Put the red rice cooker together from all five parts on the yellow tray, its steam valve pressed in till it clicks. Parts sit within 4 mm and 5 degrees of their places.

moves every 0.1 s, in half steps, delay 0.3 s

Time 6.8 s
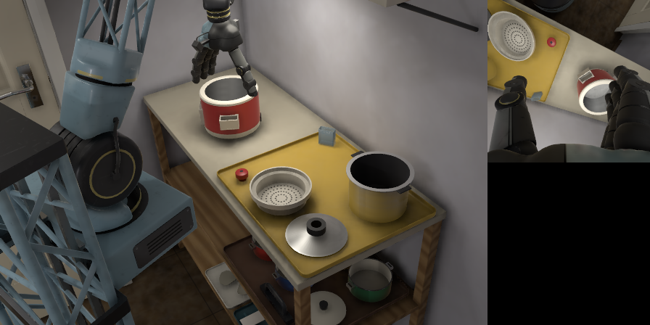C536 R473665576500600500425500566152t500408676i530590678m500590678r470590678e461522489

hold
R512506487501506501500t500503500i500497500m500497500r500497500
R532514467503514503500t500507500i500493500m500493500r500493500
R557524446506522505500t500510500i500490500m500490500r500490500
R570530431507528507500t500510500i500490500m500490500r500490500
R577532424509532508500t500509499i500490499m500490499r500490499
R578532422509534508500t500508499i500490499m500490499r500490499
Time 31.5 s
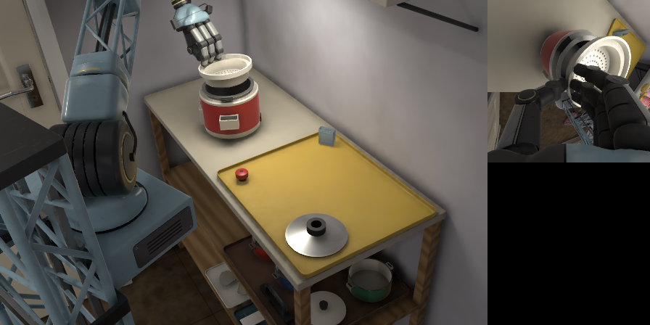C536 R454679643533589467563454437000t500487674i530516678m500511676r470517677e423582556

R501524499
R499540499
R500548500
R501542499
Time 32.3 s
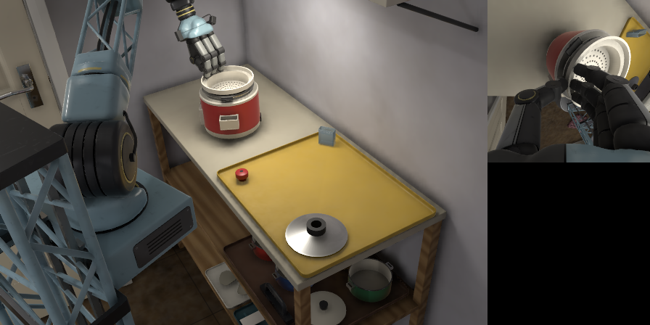C536 R455689643529592472564460435000t500487674i530516678m500511676r470517677e425581556

hold
Rt500515494i500487495m500494498r500488495
R500496500t500505498i500496498m500498499r500496498
Rt500499500i500501500m500501500r500501500
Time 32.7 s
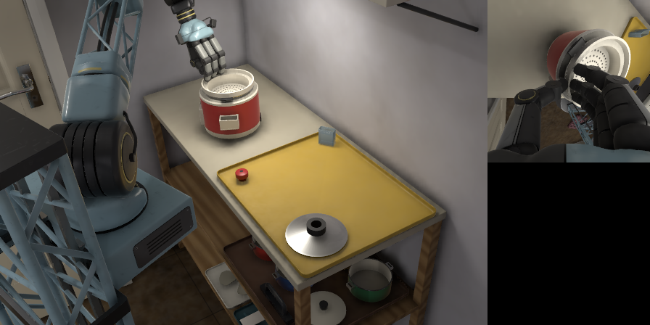C536 R455691643529592472564460435000t500487674i530516678m500511676r470517677e425582556

R501494499
R501492499t500499500m500501500
R500488500i500501500m500501500r500501500
R500478500t500498500i500503500m500503500r500503500
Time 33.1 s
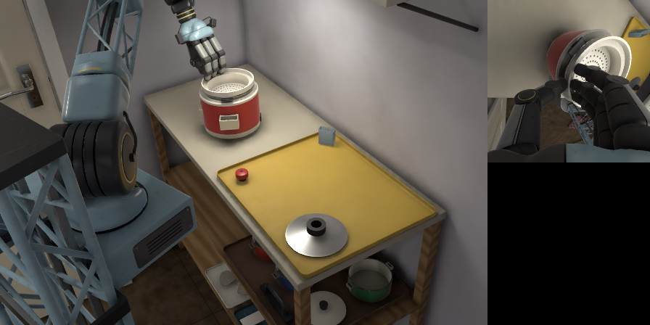C536 R455691643529592472564460435002t500486675i530517679m500512677r470518677e425582556

R499464499t500491500i500506499m500507500r500507500
R494448495t500486500i500509499m500511501r500510500e504472487
R488440492t500485500i500510499m500514501r500512500
R485446492i500507500m500511501
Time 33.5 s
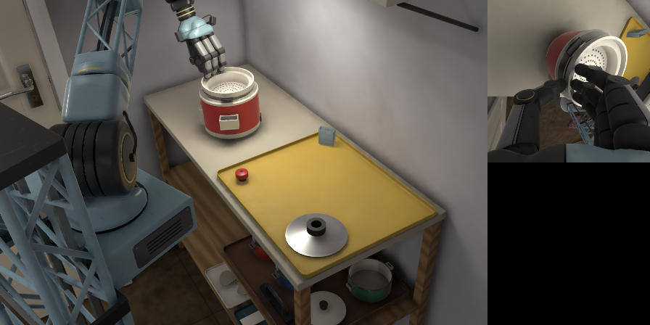C536 R455688643529592472564460435006t500485675i530519679m500513677r470520678e425581556

R485460492r500504500
R491480495m500503500r500500501
Rm500502500r500498500
R500498500r500498500
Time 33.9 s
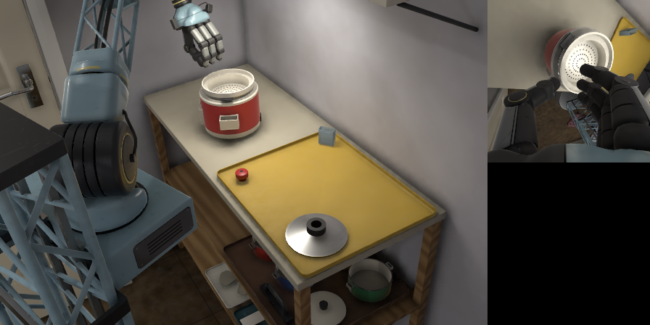C536 R453677641529592473564460435033t500470675i530529678m500527678r470531678e425574552

Rt500499501
hold
hold
Rt500497501i500506502m500503501r500505502
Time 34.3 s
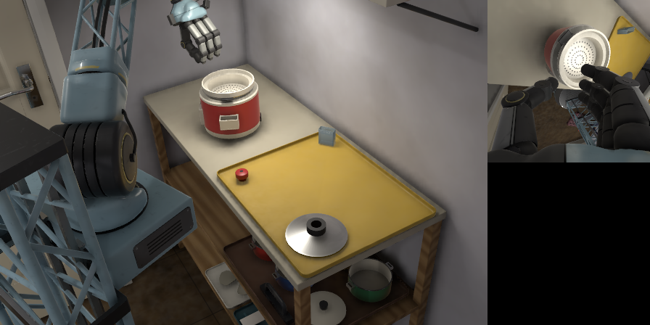C536 R452674641529592472564460435039t500468675i530530678m500530678r470531678e424572551

Rt500483505i500521504m500517504r500521503
Rt500461506i500557500m500539505r500553501
Rt500448500i500572489m500549500r500578484
Ri500564480m500543496r500570476
Rt500475495i500541478
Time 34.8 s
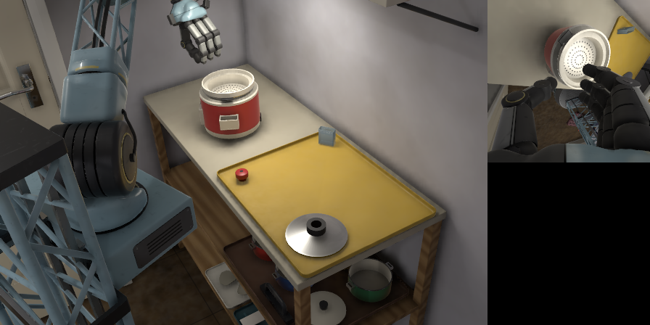C536 R452674641529592472564460435048t500463677i530537680m500535679r470537680e424572552

Rt500485495i500521485m500511497r500518487
Ri500511491r500507494
Rt500495498
R504498487500504500500t500501499i500503498m500497500
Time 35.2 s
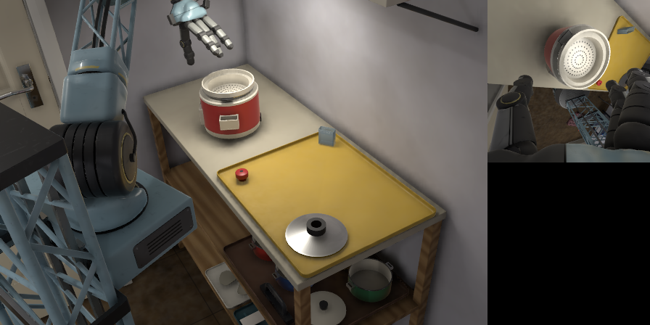C536 R452674641529592472564460435149t500415679i530613666m500587679r470618662e424572552

R510496468503514500500t500506500m500493500r500501500
R516494447506524500500t500509500m500491500
R520492430507530501500t500510499m500490499
R523492421507532501500t500510499m500490499
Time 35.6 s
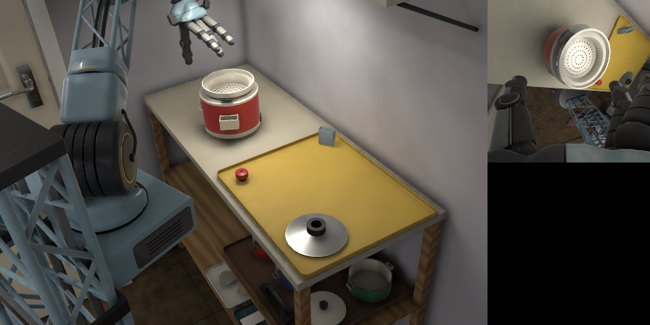C536 R452674640529592472564460434152t500408676i530624657m500589678r470624657e424571551

R524492419507534498500t500508499m500490499
R521492420507534498500t500507500m500490500
R520492421504534498500t500506500m500489500
R521492420504534498500t500507500m500489500
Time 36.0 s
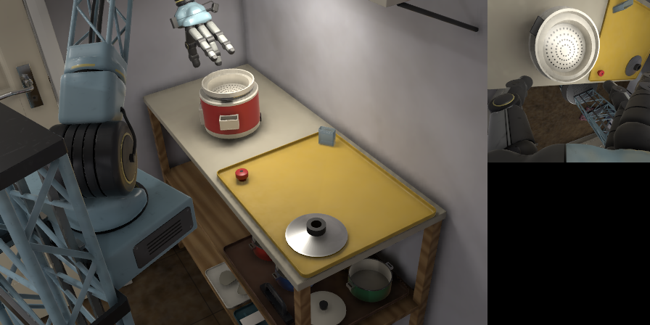C536 R456673626523593471549464421133t500420676i530625657m500576678r470625657e426559543

R523494421505534497500t500507500m500489500e512450454
R524496419505534497500t500508500m500489500
R525496421505534497500t500508499m500488500
R526500424504534496500t500509500m500488500e481468467
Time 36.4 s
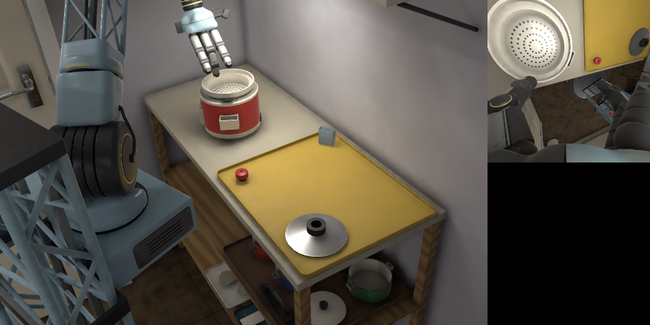C536 R460672609517594471526467409112t500428676i530625657m500563678r470625657e426546534

R526500424504534496500t500509500m500489500e462474474
R526502426504534496500t500509500m500495500e455480478
R529504426503534494500t500509500m500496500e457486483
R530506428503534494500t500509500e458490487
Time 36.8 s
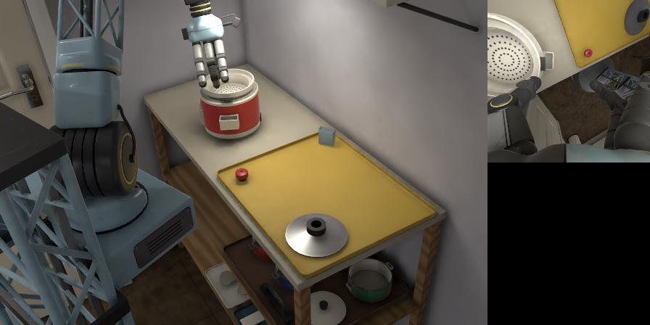C536 R466671592512595472501472404090t500437676i530625657m500550678r470625657e427537524

R530508428503532494500t500510500e457494491
R531510426503532494500t500502500m500495500e457500497
R533512427502532491500t500513499i500497503m500479496r500497503e456506504
R533512430502534491500t500502500i500499500m500501500r500499500e458512511
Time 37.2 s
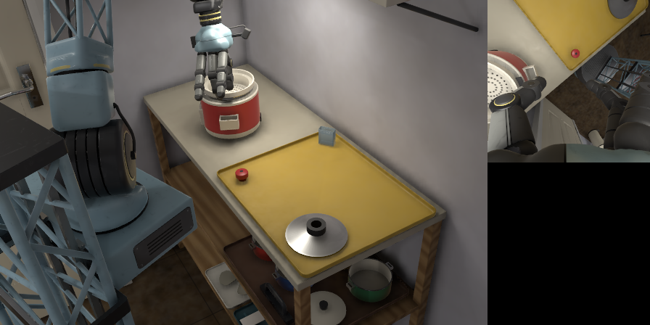C536 R471673576508596473476475406074t500446676i530625657m500543678r470625657e418534520

R533514433501534493500m500504501r500500499e460520518
R535518432501532493500t500500501i500502498m500511502r500502498e462528525
R537520431500532492500t500501500e462534530
R536520433500532492500e465542539
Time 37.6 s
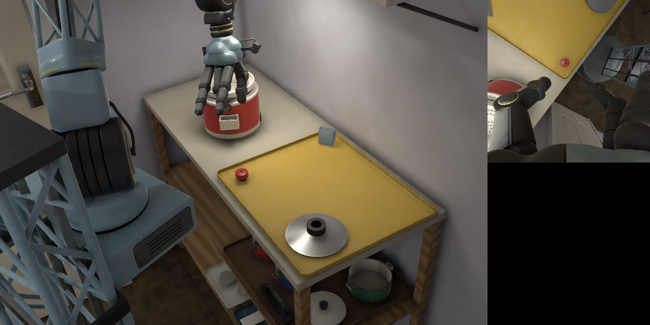C536 R478675561506596474452480415053t500455676i530623659m500531676r470623659e409534520

R538522434500534492500e468552544
R539524436500534492500e473560551
R541526437498532493500e479570556
R541528437498532493500e488578562
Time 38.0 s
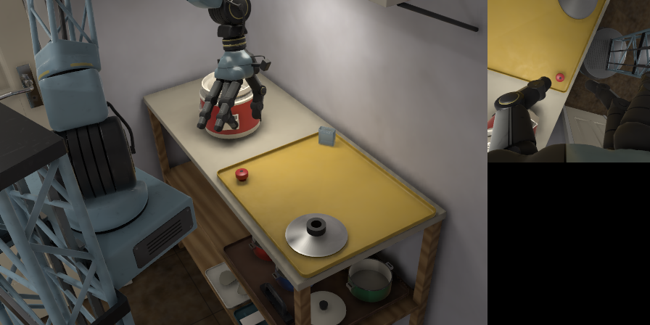C536 R486679547505596473432483429063t500455676i530625656m500542678r470625656e402541526

R543532437498532493500e494586564
R545532438498532493500e510580560
R543534440497532492500
R546534439497534492500
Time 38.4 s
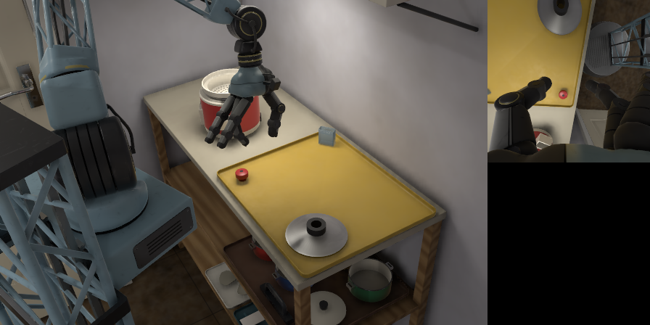C536 R494685533503596472415487448063t500455676i530625657m500542678r470625656e397555538

R546536439497532495500
R546538442497532495500
R546538442495532493500
R545538441495532493500
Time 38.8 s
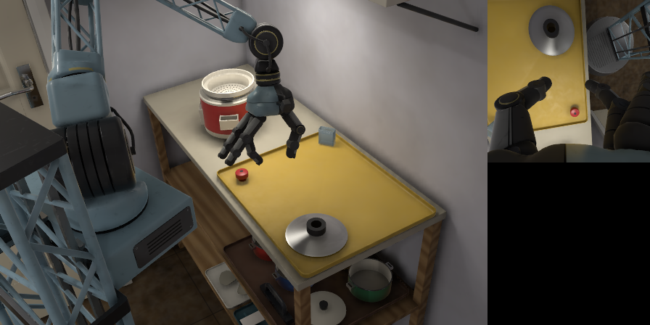C536 R503692520501595470405491471063t500455676i530625657m500542678r470625656e403568548

R546536439495532493500
R545536444495532493500e568558523
R541532448496528496500e555578528
R537530456496526496500e541600532
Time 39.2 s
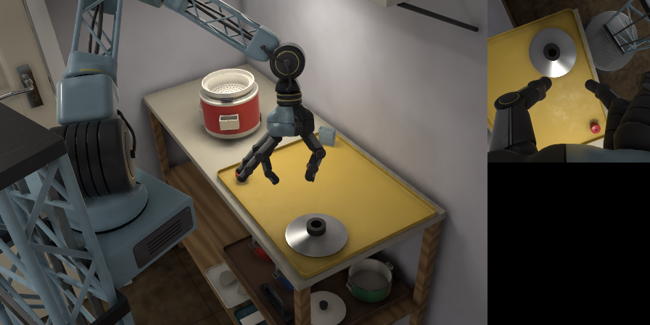C536 R513700508497594467400495495063t500455676i530625657m500542678r470625656e418578554

R533528460496522496500e530610530
R528522463497518497500e524606524
R517514478499510499500e515568513
Re503530505
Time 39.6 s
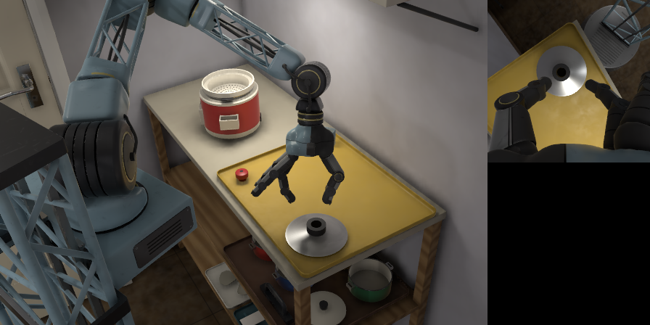C536 R522707497492593465401498517063t500455676i530625657m500542678r470625656e431594560

hold
hold
R500500500500502500500
hold
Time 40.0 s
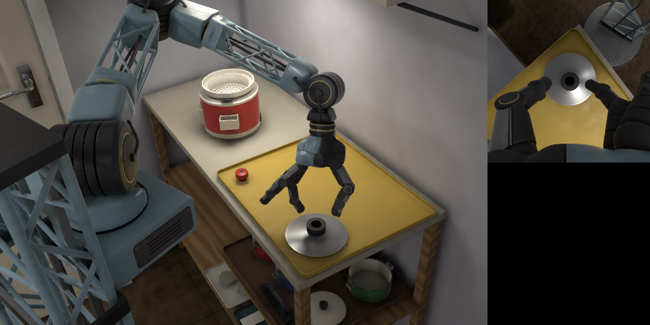C536 R526711492490593464403500526063t500455676i530625657m500542678r470625656e434609563

R499500499500500500500
hold
R500502500
R499520501
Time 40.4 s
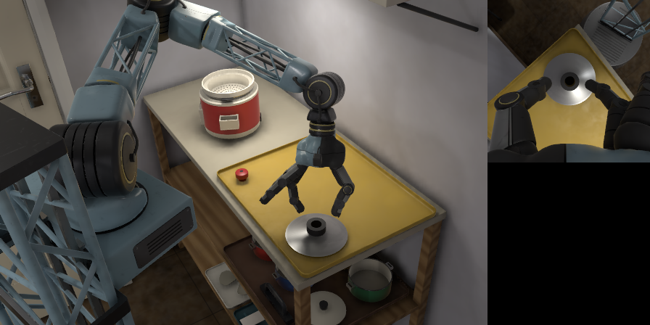C536 R526711492490593464404500526063t500455676i530625657m500542678r470625656e434610563

R497538503e497534506
R497550503e499548507
R497554503e500544506
R499544501
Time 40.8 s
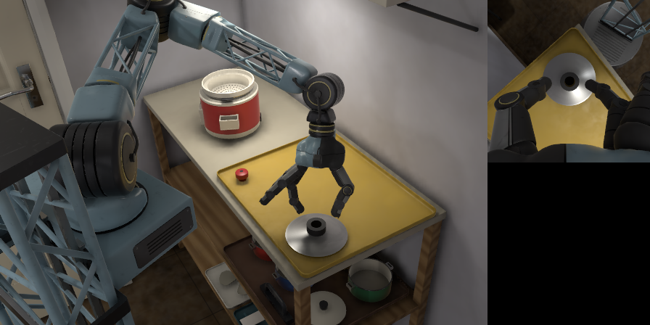C536 R526712492490593464403500526063t500455676i530625657m500542678r470625656e434610564

R499532499
R500516500
hold
hold
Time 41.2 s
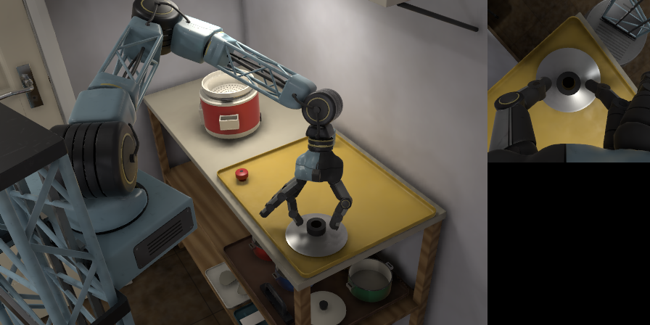C536 R525723492490593464403500526063t500455676i530625657m500542678r470625656e435619565

hold
Rt500504500m500496500
Rt500507500m500493500
Rt500510500m500490500
Rt500512500m500489500
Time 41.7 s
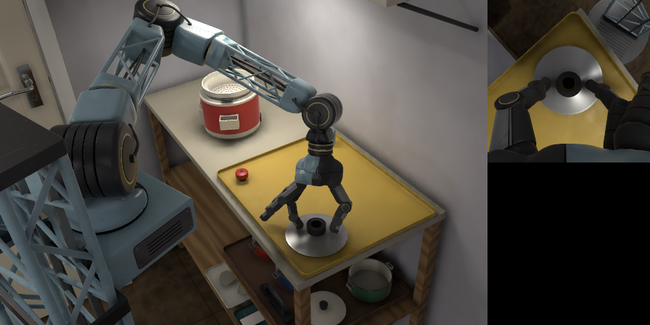C536 R525725492490593464403500526063t500455676i530625657m500542678r470625656e435620565

Rt500504499i500499501m500495499r500499501
Rt500514496i500495504m500479493r500495505
Rt500525491i500493506m500461484r500493506
Rt500534487i500493506m500451476r500493506
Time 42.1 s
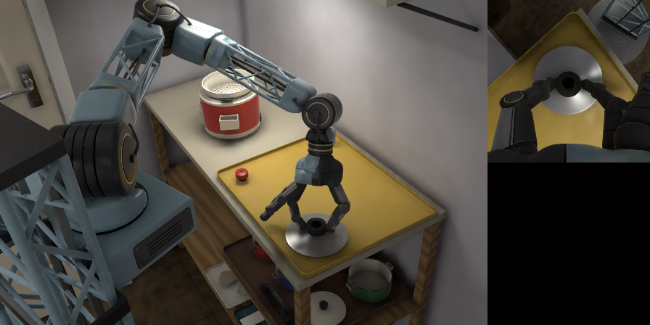C536 R525725492490593464403500526045t500465676i530625657m500533679r470625656e435620565

Rt500533487i500492506r500492506
R500500500499500499500t500534487i500492506r500492506
Ri500492506r500492506
Ri500492505r500492505
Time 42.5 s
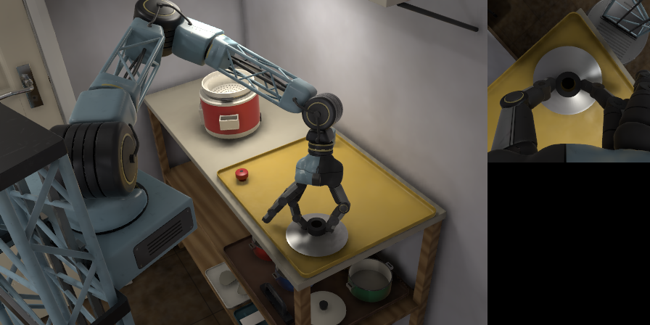C536 R525725492490593464403500526041t500466675i530618663m500530677r470618663e435620565

Ri500492505m500452477r500492505
R499488501i500492505r500493504
R496464507500498500500i500492505r500493504
R487440523500492500500e459468501
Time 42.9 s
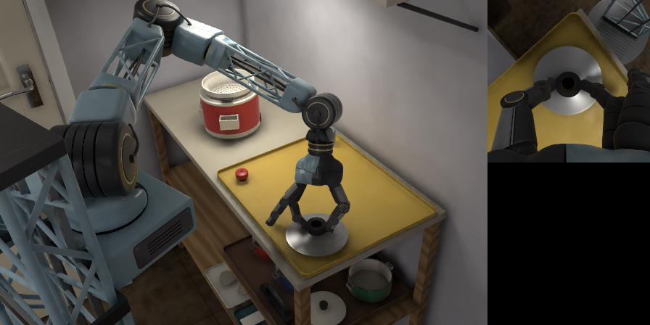C536 R525725492490593464403500526040t500466675i530608670m500530677r470608670e435620565

R476424545500484500500i500497501r500495502e428456500
R464422564499480499500e406454497
R459424576499476499500i500499500r500496501e395454492
R456430582500474500500i500497501r500496502e400454486
